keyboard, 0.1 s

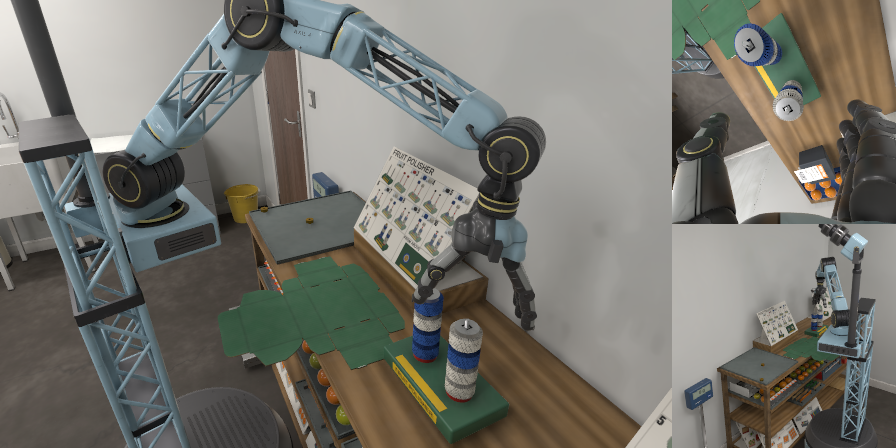R 215 468 602, -12 99 2, 98 12 -15, 152, tips 0 -88 177, 30 92 177, 0 89 178, -30 92 177. Base. Camera 740, -2 45 89, 100 5 0

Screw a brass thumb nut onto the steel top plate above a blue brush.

-
